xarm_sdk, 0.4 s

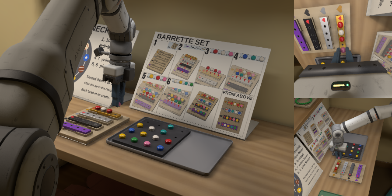R 536 507 71, -1 0 -100, 91 41 -1, 16. Camera -9 -343 419, 58 75 -31, 80 -59 8
arm.set_servo_cartesian([535.9, 507.3, 70.9, -179.6, -0.1, 114.5])
arm.set_gripper_position(123)

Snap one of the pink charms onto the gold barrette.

arm.set_servo_cartesian([531.7, 511.2, 59.7, -179.7, -0.2, 114.6])
arm.set_gripper_position(0)
